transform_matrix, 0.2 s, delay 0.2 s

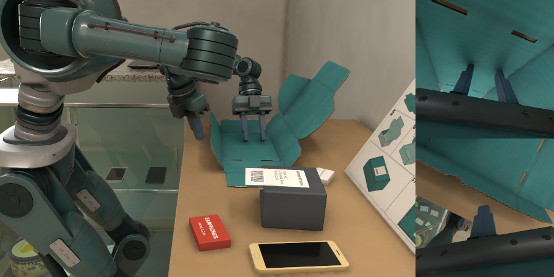R 345 -22 877, 32 17 -93, 54 -84 4, 0. L 512 61 838, 2 -51 -86, 100 3 0, 40. Base. Camera 260 -1001 1204, 10 94 -32, 99 -11 1
right matrix: 0.775 0.543 0.323 0.345 0.518 -0.839 0.167 -0.022 0.361 0.038 -0.932 0.877; gripper: 0.000
left matrix: -0.020 1.000 0.015 0.512 0.861 0.025 -0.508 0.061 -0.508 0.003 -0.861 0.838; gripper: 0.040
base: 0.000 0.000 0.000

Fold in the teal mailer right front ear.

right matrix: 0.930 0.110 0.351 0.345 0.013 -0.964 0.267 -0.073 0.367 -0.244 -0.898 0.869
left matrix: -0.023 1.000 0.010 0.511 0.870 0.025 -0.492 0.061 -0.493 -0.003 -0.870 0.819
